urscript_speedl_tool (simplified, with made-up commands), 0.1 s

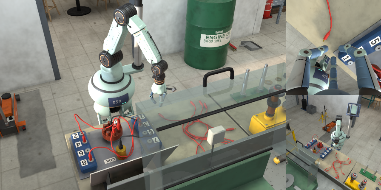R 68 1136 1418, -1 100 -1, -74 -1 -67, 32, tips 0 -24 146, 21 12 147, -21 12 146. Base. Camera 1280, -2 60 80, 100 3 0

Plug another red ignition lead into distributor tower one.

speedl(in_tool([-0.014, -0.072, 0.105, 0.03, -0.04, 0.21]), a=5)
rq_move(197)
set_thumb([0.000, 0.000, 0.000])
set_index([0.000, 0.000, 0.000])
set_middle([0.000, 0.000, 0.000])
set_base([0.000, 0.000, 0.00])
